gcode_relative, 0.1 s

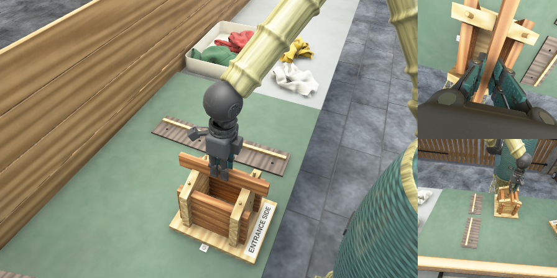R 530 42 227, 0 -1 -100, 19 -98 1, 15. Base. Camera 231 499 880, 42 -57 -70, -81 -59 -1

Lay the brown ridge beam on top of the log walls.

G91 G1 X-0.2 Y-0.2 Z-1.1 A0.0 B0.0 C0.0 S0.0
